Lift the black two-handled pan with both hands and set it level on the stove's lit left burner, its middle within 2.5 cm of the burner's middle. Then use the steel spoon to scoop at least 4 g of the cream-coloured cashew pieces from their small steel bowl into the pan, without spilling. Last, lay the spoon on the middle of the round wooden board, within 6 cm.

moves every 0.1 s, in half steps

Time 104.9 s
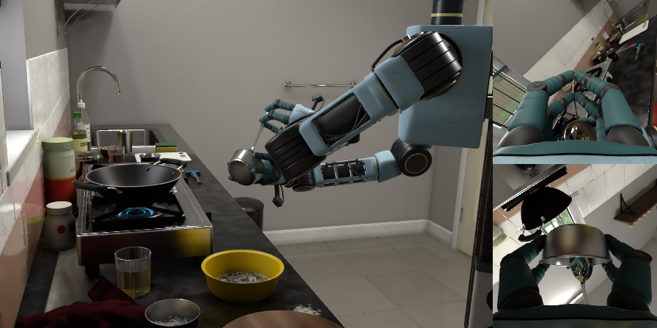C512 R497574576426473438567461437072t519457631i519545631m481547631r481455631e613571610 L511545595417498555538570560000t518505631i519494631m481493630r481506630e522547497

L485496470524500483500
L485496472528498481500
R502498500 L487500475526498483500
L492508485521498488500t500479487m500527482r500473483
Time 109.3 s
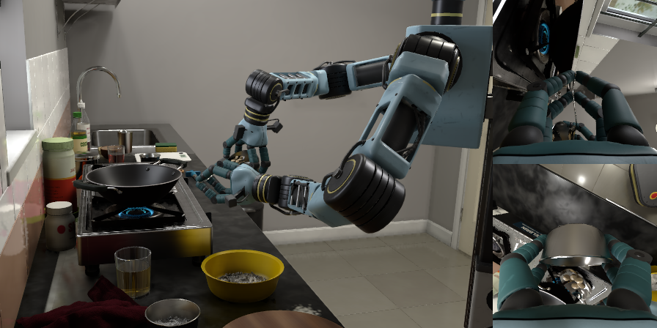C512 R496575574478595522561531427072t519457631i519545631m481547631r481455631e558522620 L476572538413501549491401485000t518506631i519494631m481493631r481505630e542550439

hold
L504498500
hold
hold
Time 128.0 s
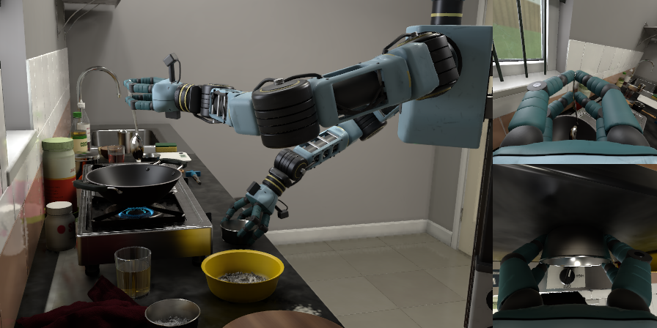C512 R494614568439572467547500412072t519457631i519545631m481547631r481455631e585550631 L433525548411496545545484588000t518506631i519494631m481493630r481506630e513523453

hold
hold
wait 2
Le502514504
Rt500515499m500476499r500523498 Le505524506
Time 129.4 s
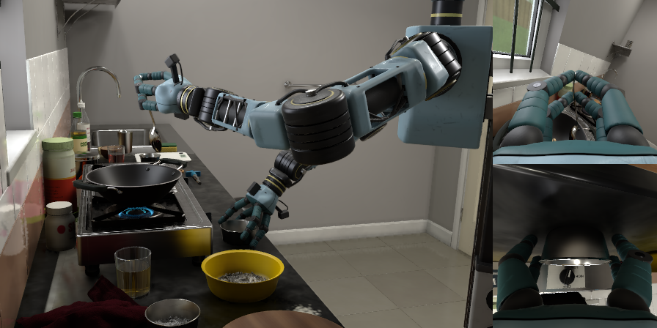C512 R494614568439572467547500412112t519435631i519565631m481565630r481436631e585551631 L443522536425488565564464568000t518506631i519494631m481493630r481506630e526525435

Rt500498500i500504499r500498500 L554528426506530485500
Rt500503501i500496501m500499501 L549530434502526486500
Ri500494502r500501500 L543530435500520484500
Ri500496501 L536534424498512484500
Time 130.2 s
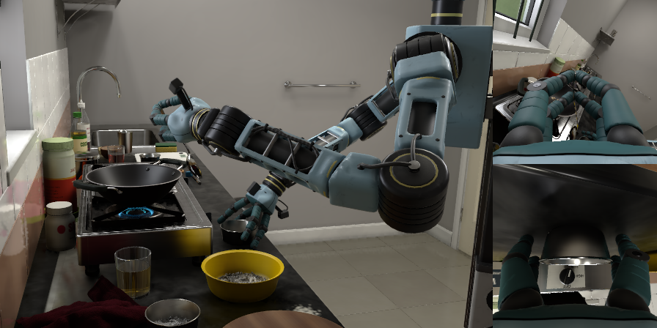C512 R494613568439572467547500412112t519433631i519566631m481566631r481434631e585550631 L458534507439500579567447552000t518506631i519494631m481493630r481506630e558546428

R506470503 L549562380498496464500
R508460503e500484518 L547568382496490462500m499528481
R511452507e500480522 L546572384493486458500
R513444507e505476526 L546576386491482455500
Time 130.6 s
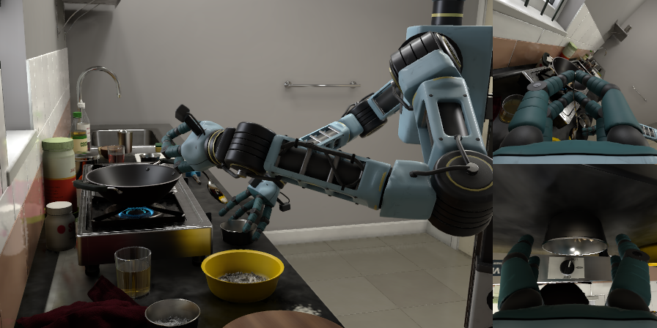C512 R495608568439572468547500412112t519433631i519566631m481566631r481434631e585548634 L466546487437515576552435556000t518506631i519494631m481493630r481506630e574545424

R517436510e509476527 L546576386491478453500
R521426512e511472531 L548576386491476451500e566474493
R526422513e514468535 L550576388493472451500e562500511
R528420515 L554576389493468451500e557518526
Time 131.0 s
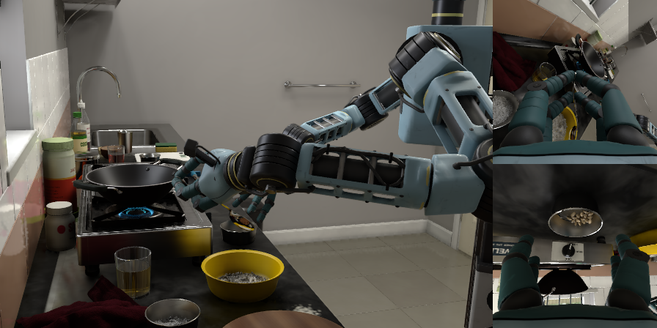C512 R497597570439572468547500412112t519433631i519566631m481566631r481434631e587544639 L473558470435534568528428563000t518506631i519494631m481493630r481506630e586541423

R526430513 L556576391492466449500e551524529
R519444510 L559574393494464448500e545520527
R513464507 L561570395494462448500e538524530
L565568398496458448500e535516526
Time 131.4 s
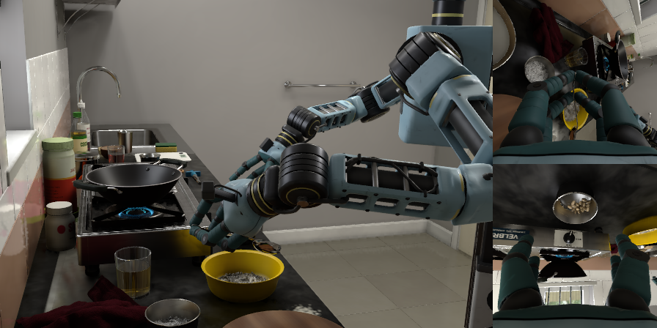C512 R501585572439572468547500412112t519433631i519566631m481566631r481434631e589539643 L484572449437558552490427568000t518506631i519494631m481493630r481506630e594545428

R504494502 L570564402496456448500e531514525
L574562405498454450500e528506519
L571560412497456452500e522510518
L564560422497460458500e512514519
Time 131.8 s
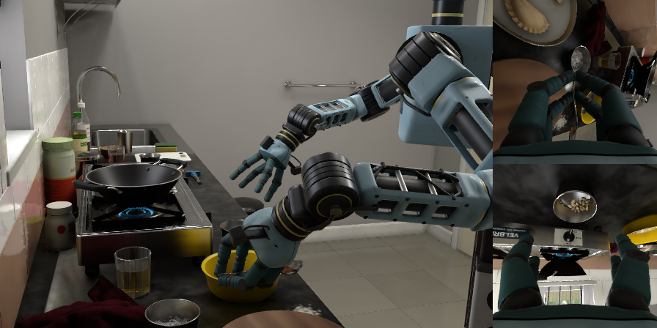C512 R501585572439572467547500412112t519433631i519566631m481566631r481434631e589539643 L495583433445575536453436561000t518506631i519494631m481493630r481506630e599547432

L550564440498470466500e504514516
L534566462500480478500
L520568480500488486500
L509564491499494494500
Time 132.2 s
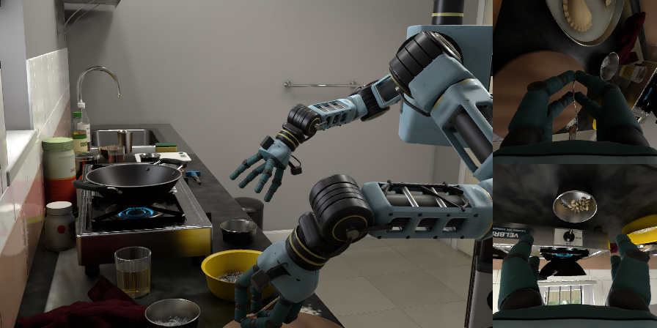C512 R501585572439572467547500412112t519433631i519566631m481566631r481434631e589539643 L502595424453583529436445553000t519506631i519494631m481493630r481506630e600549434

L506558497
L504550500
L504538502
L502526502
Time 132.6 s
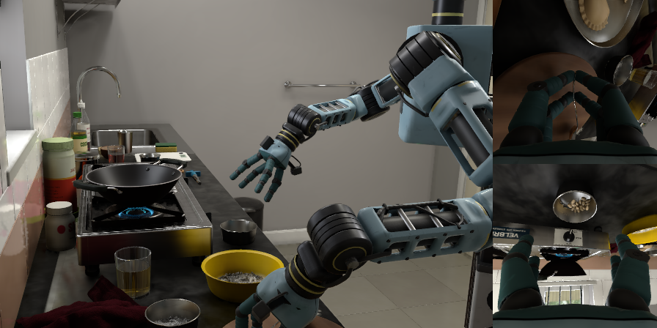C512 R501585572439572467547500412112t519433631i519566631m481566631r481434631e589539643 L502604424454584528435446553000t519506631i519494631m481493630r481506630e599551436

L502514502
L502508502
hold
hold
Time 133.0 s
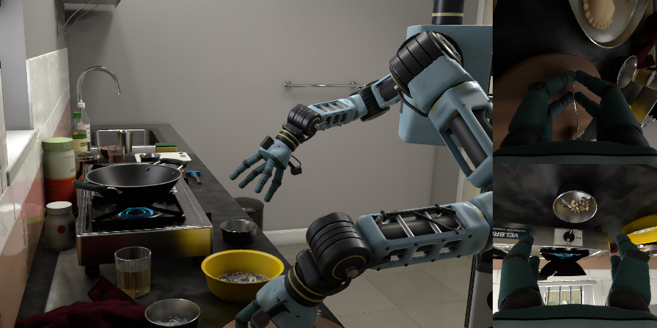C512 R501585572439572467547500412112t519433631i519566631m481566631r481434631e589539643 L502607424454584528434446553000t519506631i519494631m481493630r481506630e598552437

L502500500
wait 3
Lt500488494i500517491m500515492r500486493
Lt500500499i500500499m500501500r500501500
Lt500502500i500498500m500498500r500502500
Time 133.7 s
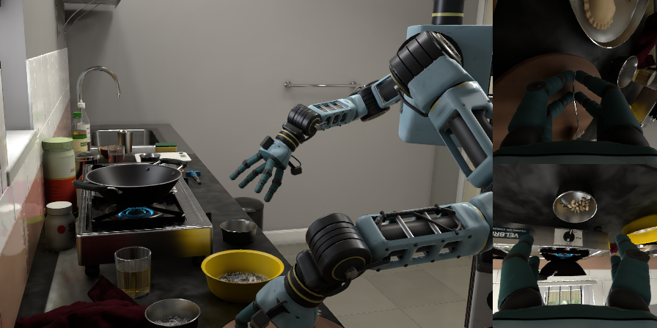C512 R501585572439572467547500412112t519433631i519566631m481566631r481434631e589539643 L502607424454584529434446553000t518506631i519493631m481493630r481507631e598552436

Lt500504500i500496500m500496500r500504500
Lt500511500i500490500m500489500r500510500
Lt500516500i500485499m500484500r500516500
Lt500511499i500489499r500511500
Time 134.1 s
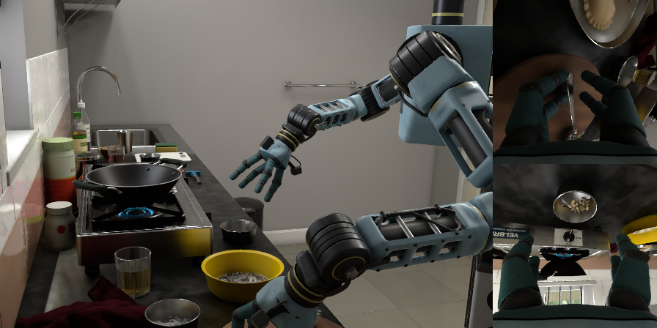C512 R501585572439572467547500412112t519433631i519566631m481566631r481434631e589539643 L502607424454584528434446553021t518519631i519481631m481483630r481518631e598552437

Lt500505499i500495499m500492500r500506500
Lt500501500i500499500m500493501
Lt500500501m500493501
Lm500492502
Lt500499500
Lm500491502
hold
L504500500m500490503
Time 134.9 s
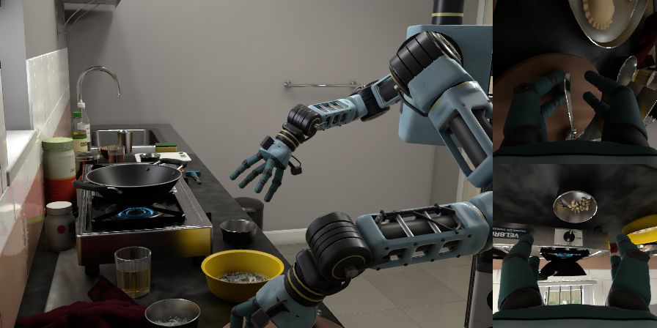C512 R501585572439572467547500412112t519433631i519566631m481566631r481434631e589539643 L502606424454584528434446553025t518521631i519479631m481480630r481521631e598552436

L506498499
L508492497m500489503
L513484494
L517472492m500490502
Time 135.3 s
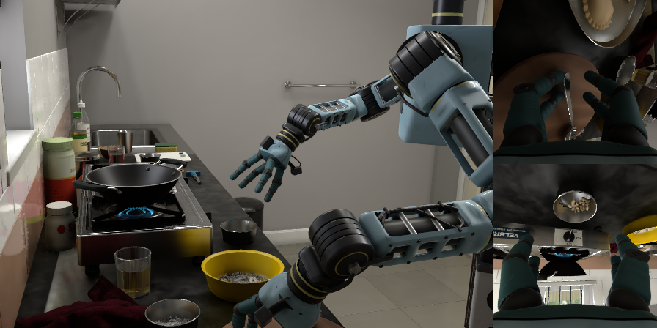C512 R501585572439572467547500412112t519433631i519566631m481566631r481434631e589539643 L503605423454584528434446553025t518521631i519479631m481475632r481521631e599552436

L521462490
L519444490m500504499
L519428492m500508498
L515414494m500509498
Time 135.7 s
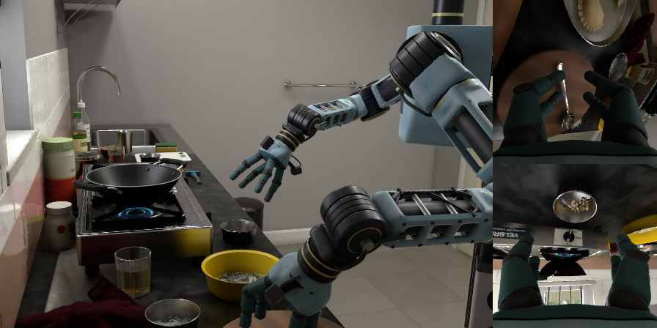C512 R501585572439572467547500412112t519433631i519566631m481566631r481434631e589539643 L506595421454584528434446553025t518521631i519479631m481474632r481521631e602549436

L515406494m500506499e506494495
L513410494e500498496
L512426497
L508450499
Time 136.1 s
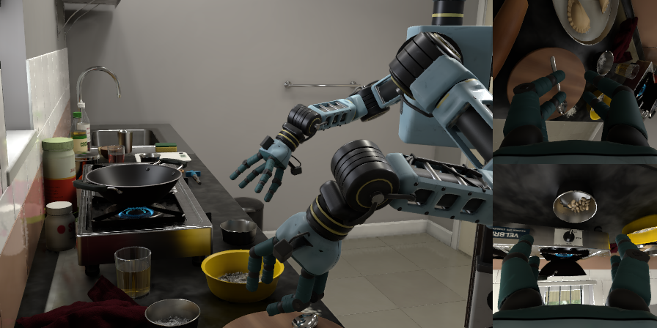C512 R501585572439572467547500412112t519433631i519566631m481566631r481434631e589539643 L508581420454584528434446553025t518521631i519479631m481479631r481521631e603548435

L504472500
hold
hold
hold
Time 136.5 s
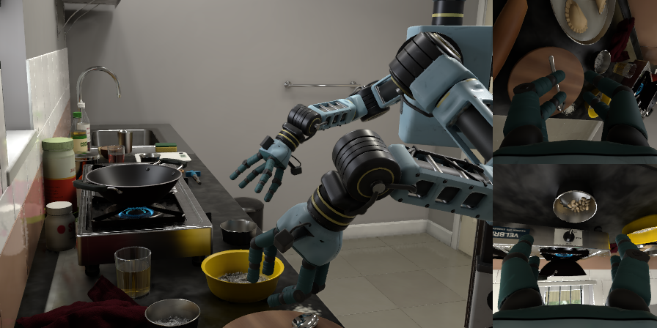C512 R501585572439572467547500412112t519433631i519566631m481566631r481434631e589539643 L508579420454584528434446553025t518521631i519479631m481479631r481521631e603547434

hold
hold
hold
hold
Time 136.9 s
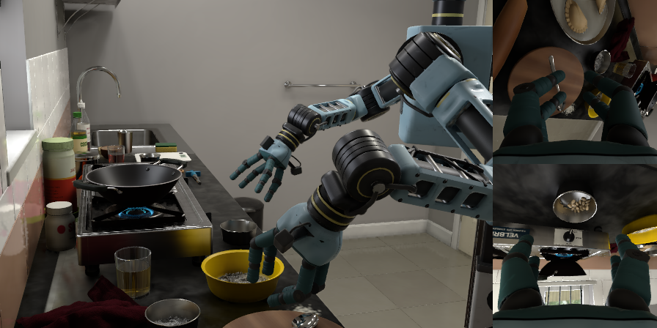C512 R501585572439572467547500412112t519433631i519566631m481566631r481434631e589539643 L508579420454584528434446553025t518521631i519479631m481479631r481521631e603547434

hold
hold
hold
hold
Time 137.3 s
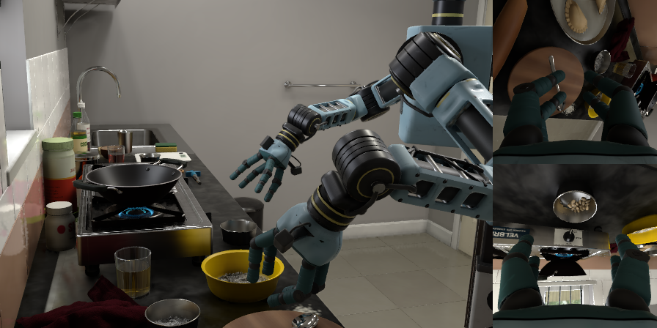C512 R501585572439572467547500412112t519433631i519566631m481566631r481434631e589539643 L508579420454584528434446553025t518521631i519479631m481479631r481521631e603547434

done
